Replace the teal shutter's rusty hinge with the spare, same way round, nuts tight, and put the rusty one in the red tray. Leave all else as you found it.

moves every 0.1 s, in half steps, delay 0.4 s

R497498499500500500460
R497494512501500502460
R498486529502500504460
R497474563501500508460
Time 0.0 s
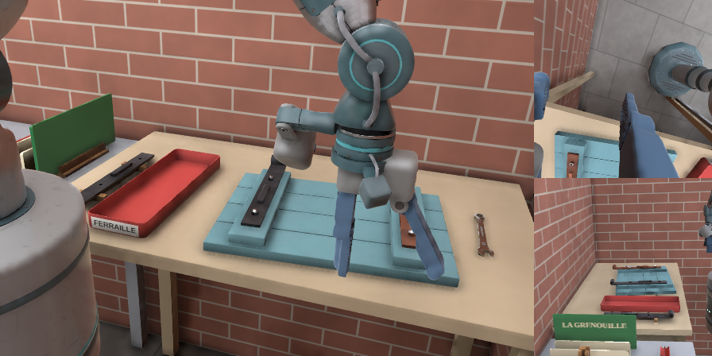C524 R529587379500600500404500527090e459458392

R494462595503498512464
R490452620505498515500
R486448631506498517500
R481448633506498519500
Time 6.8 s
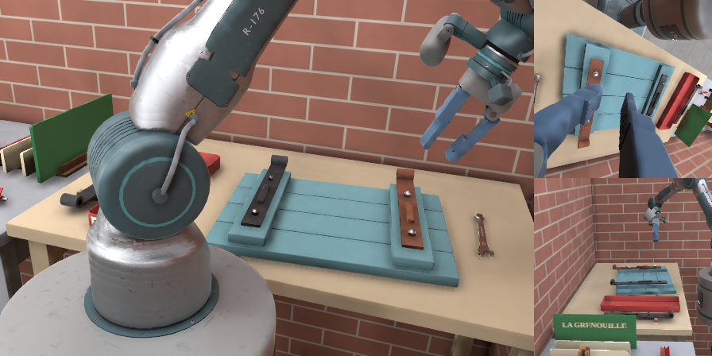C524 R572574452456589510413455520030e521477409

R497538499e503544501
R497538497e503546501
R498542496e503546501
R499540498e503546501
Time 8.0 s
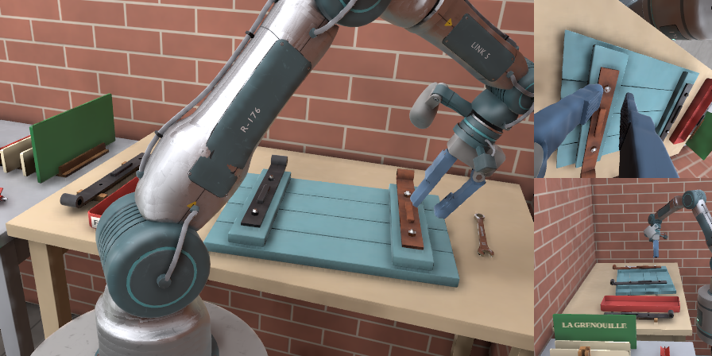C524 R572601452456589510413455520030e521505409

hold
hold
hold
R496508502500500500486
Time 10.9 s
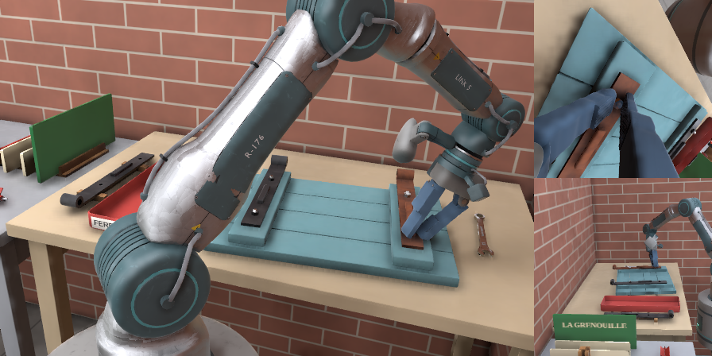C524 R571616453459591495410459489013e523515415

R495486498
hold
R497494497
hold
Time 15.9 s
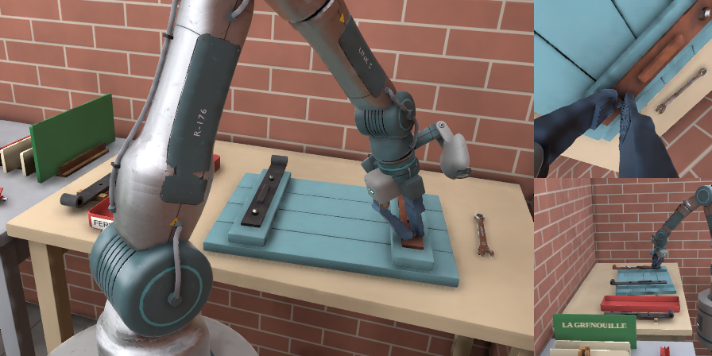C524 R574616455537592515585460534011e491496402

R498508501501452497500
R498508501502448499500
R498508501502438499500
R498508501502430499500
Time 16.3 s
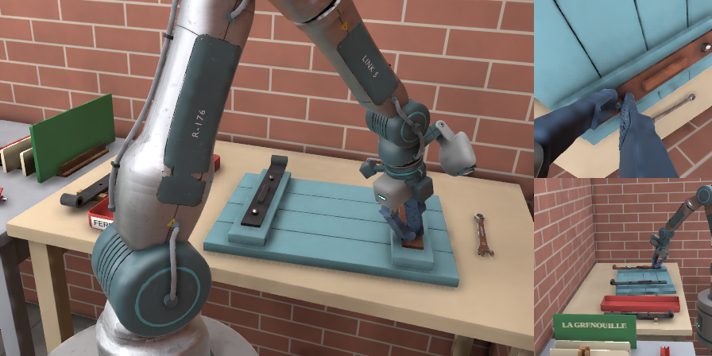C524 R574616456530592524572461557011e492496401

R496506502502418499500
R496506502502408499500
R494506501502402499500
R494506501503398501500
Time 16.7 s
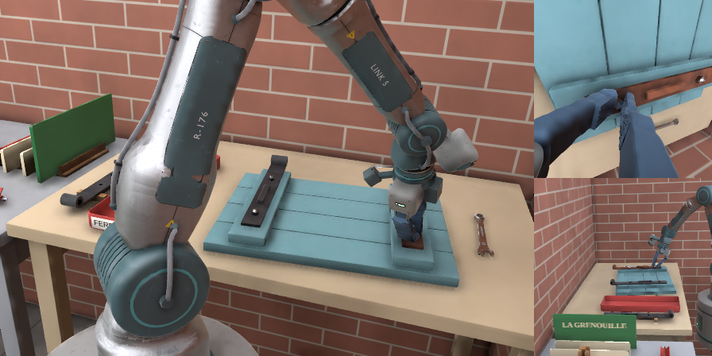C524 R573616456519592534546461580011e495497400

R493506499503396501500
R492506497503396501500
R492506497503396501500
R493506494503396501500
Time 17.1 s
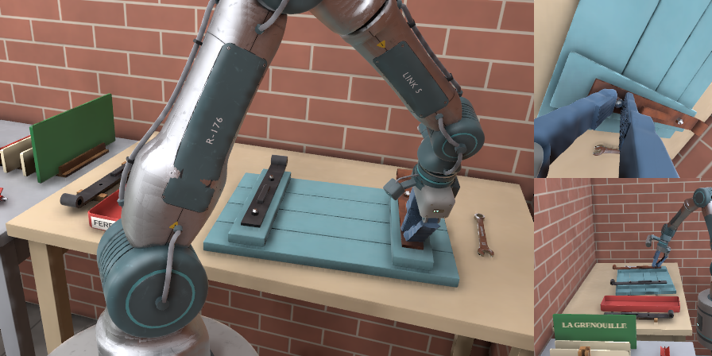C524 R572616456496592539490461592011e504500401

R495506494504396498500
R497506493502396499500
R499506492502396499500
R500506491502396499500
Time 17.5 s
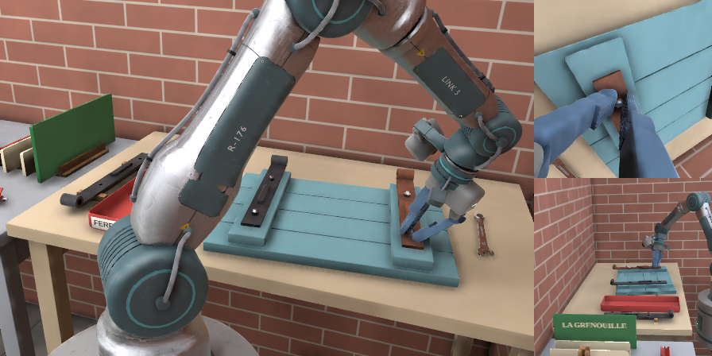C524 R571617455470592525431461561011e516507406

R501506493502396499500
R502506495500396500500
R503506497500396500500
R503506497500396500500
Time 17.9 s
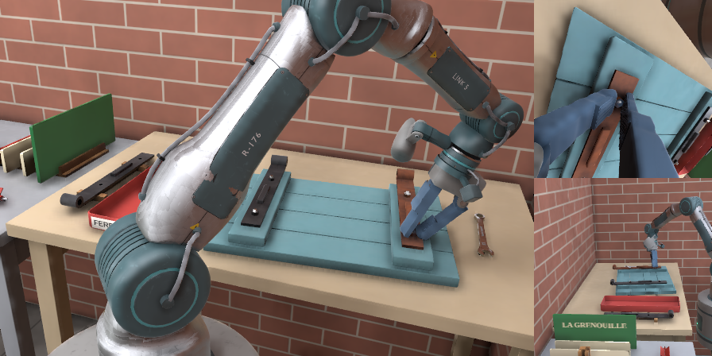C524 R570617453461592498408461498012e521513414

R504506498501396502500
R504506498501396502500
R504506498500396500500
R504506500500400500500
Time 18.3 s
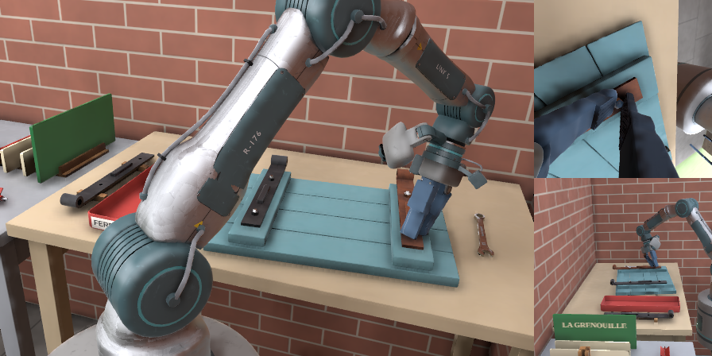C524 R571617452472592472434461436011e519514421

R500506500499416503500
R498506501499438503505
R497502497498466501500
R496496495
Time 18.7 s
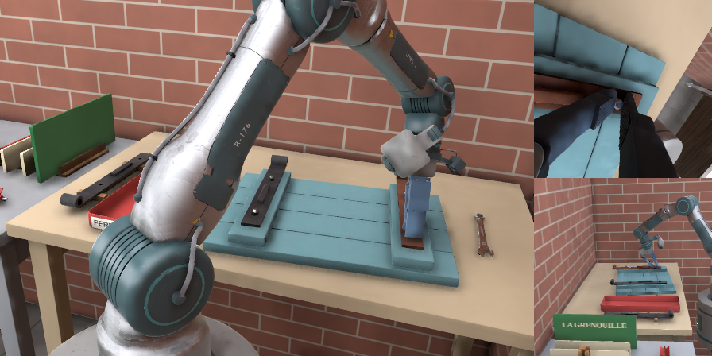C524 R573617451499592461495461408011e511510422

R494490496
R496486495
R498486495500498500500
hold
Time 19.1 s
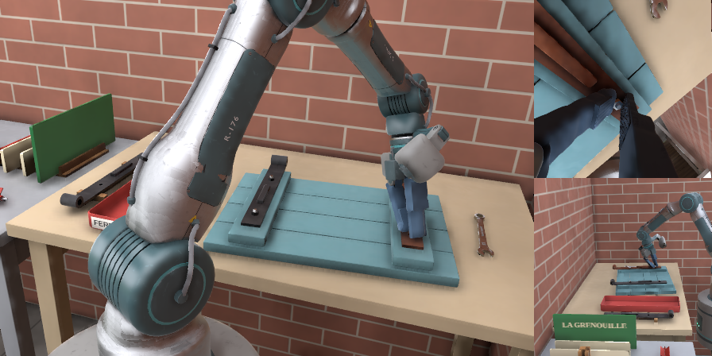C524 R574616452516592465536462415013e505506420

hold
hold
R496494500505522491500
R493492499512546482500
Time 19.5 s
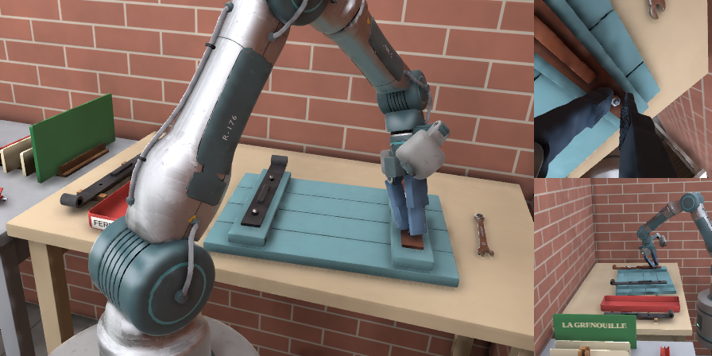C524 R574614451516592465537461416016e503505419

R492490497517570470500
R492488497520588462500
R492488501526598460500
R490490502527602462500
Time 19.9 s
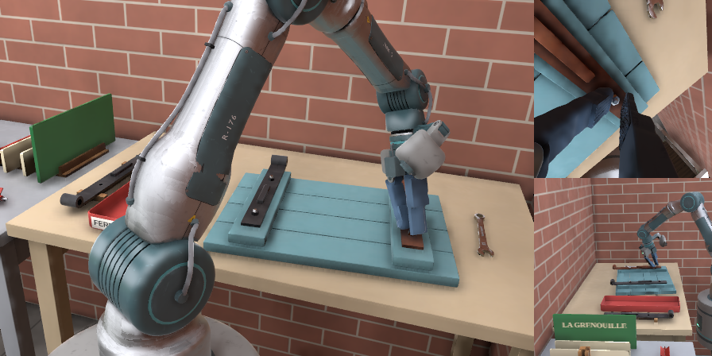C524 R574614451516592465532462413016e503505419

R491492504529602463500
R494494505528602464500
R494496505528600465500
R496496506531600466500
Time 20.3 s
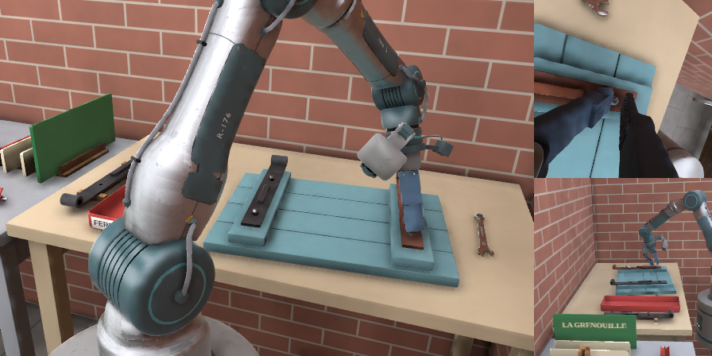C524 R573612451519593469468476408016e500503416

R496496506534602467500
R499500507534602467500
R499502507533600470500
R501500506533600472500
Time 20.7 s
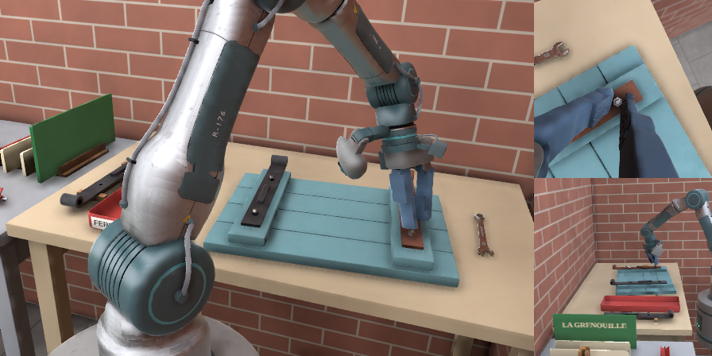C524 R571612452522594473412508454016e498501414

R502498505536602473500
R504494505538602472500
R504494505539602474500
R503494503540604476500
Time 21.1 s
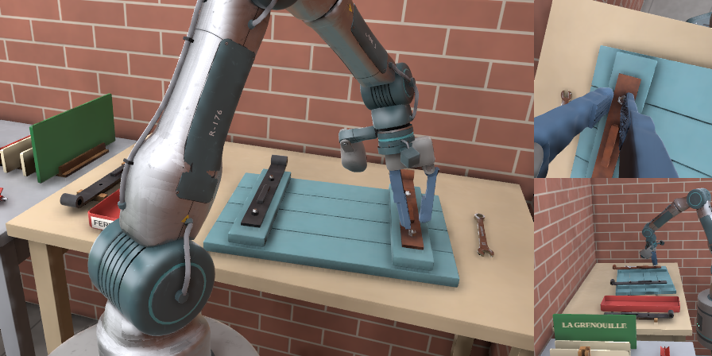C524 R572612454526594478410532529016e496500413

R507498501540604478500
R506498499540602478500
R505498498541602479500
R505498496542602481500
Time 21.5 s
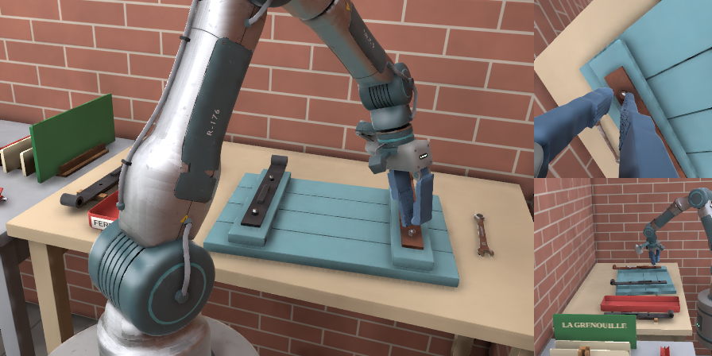C524 R573612455529594483463527589016e495499411

R504502494543602483500
R504506494543600483500
R501506493544600485500
R501506493544596487500
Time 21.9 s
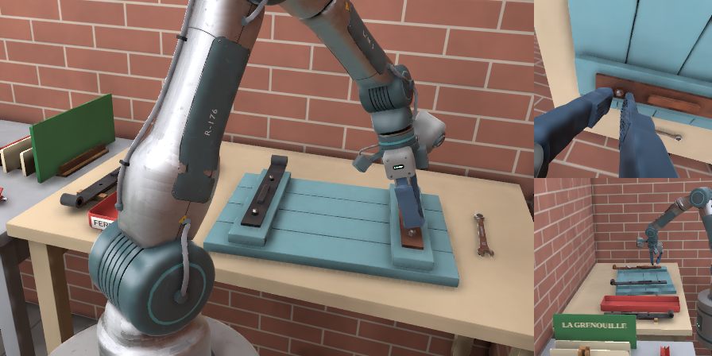C524 R574612456532594488538499593016e494499409

R499504492537578490500
R498504495525556493500
R497506497514530496500
R497510499
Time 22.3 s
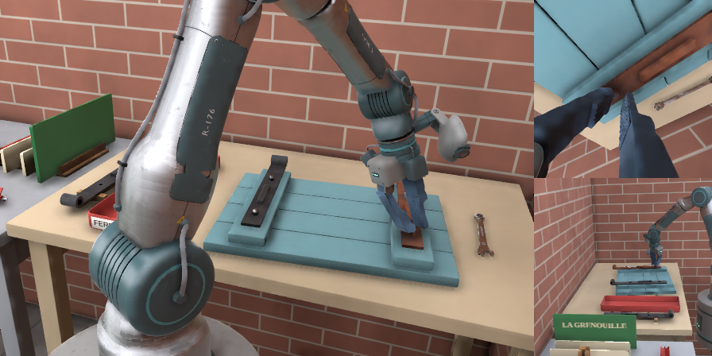C524 R576613455536593493587469538016e493498408

R497508499
R495506498500500500495
R495508498
R495510498
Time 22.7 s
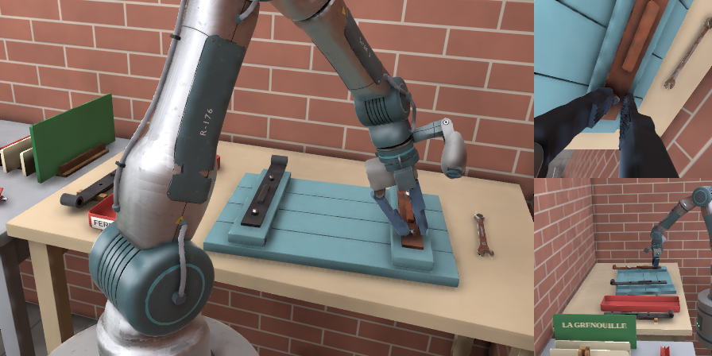C524 R576615454538592496592462491016e492498407

hold
R497508499498500501497
hold
hold
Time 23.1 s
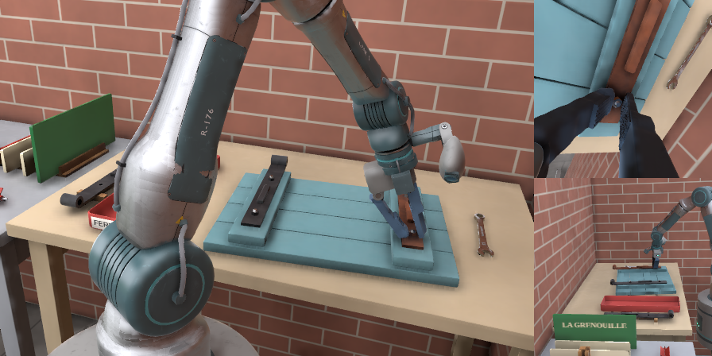C524 R575616454538592496592462490012e493498407

hold
R499508498501498502495
hold
R499508498501500502510
